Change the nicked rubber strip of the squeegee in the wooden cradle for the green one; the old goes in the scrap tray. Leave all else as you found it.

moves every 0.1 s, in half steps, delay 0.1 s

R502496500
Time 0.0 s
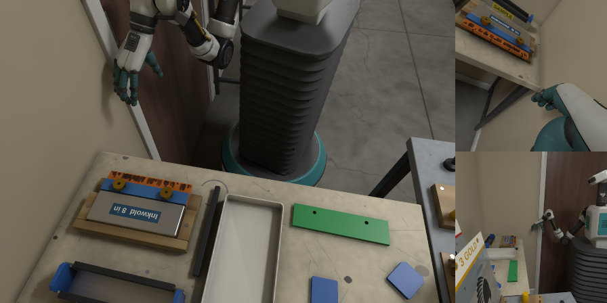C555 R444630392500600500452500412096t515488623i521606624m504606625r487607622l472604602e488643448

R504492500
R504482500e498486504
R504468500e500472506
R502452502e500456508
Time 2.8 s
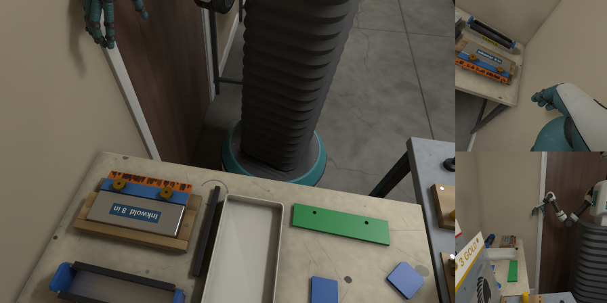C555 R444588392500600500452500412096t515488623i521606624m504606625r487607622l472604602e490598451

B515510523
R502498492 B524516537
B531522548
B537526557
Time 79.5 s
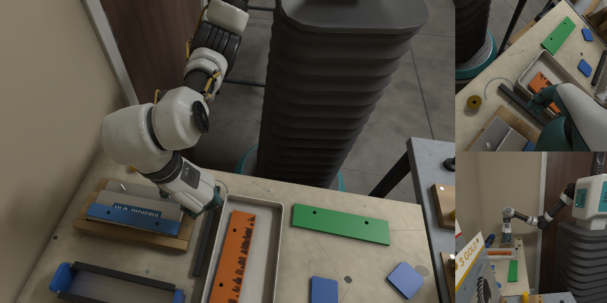C555 R475630315468595502594532492066t515507625i524587625m506587625r490540566l479539559e492594383

R440504599498474486500
R450504603498470486500
R460504605500468484500
R478504608504464480500
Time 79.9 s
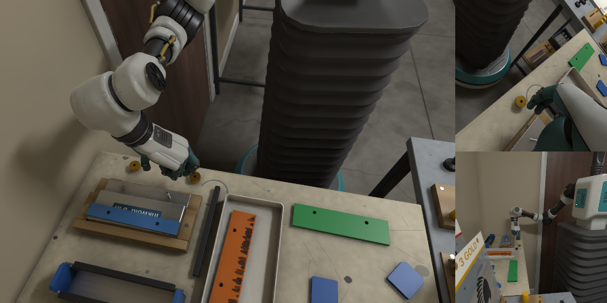C555 R464632334477597496597523510066t515507625i524587625m506587625r490540566l479539559e471590404

R494504608508460478500
R506506608510458478500
R512506602510460478500
R513504584508466482500
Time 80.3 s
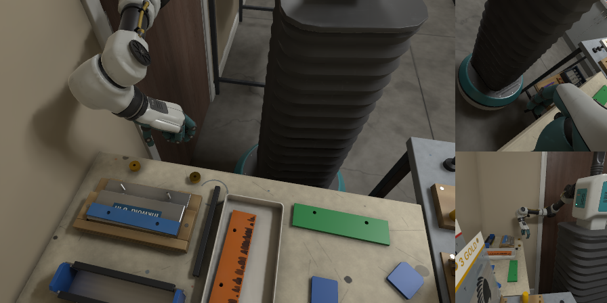C555 R463633355492600497593509536066t515507625i524587625m506587625r490540566l479539559e456577421

R511502560506476486500
R507500532504486492500
hold
R502498500
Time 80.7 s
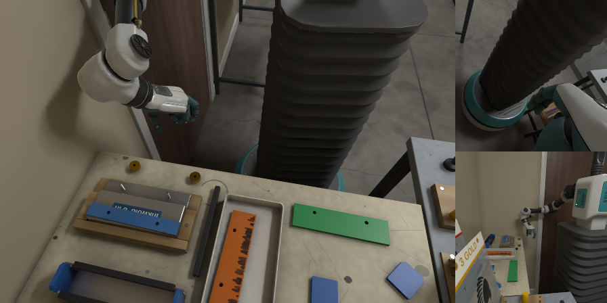C555 R465634366500600499587500550066t515507625i524587625m506587625r490540566l479539559e451568427

hold
hold
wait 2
R502498498
hold
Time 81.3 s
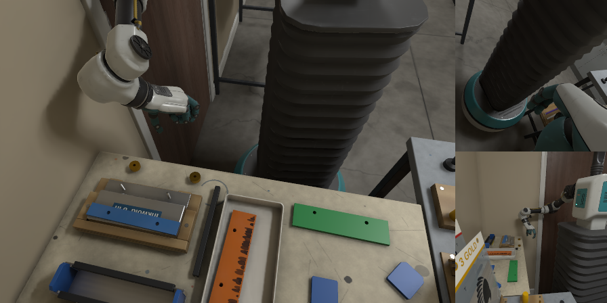C555 R465634366500600500587500550066t515507625i524587625m506587625r490540566l479539559e451569427

hold
hold
hold
B500501505
B501502515
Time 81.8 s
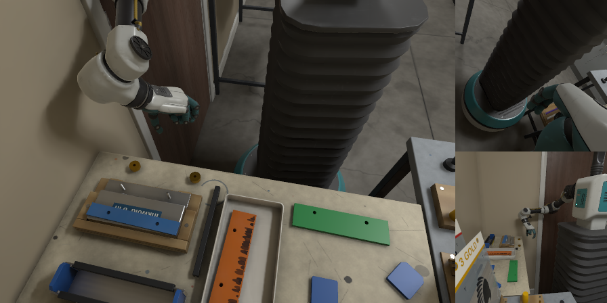C555 R465634366500600500587500550066t515507625i524587625m506587625r490540566l479539559e451569427

B501503527
B501504537
B502505546
B502506555
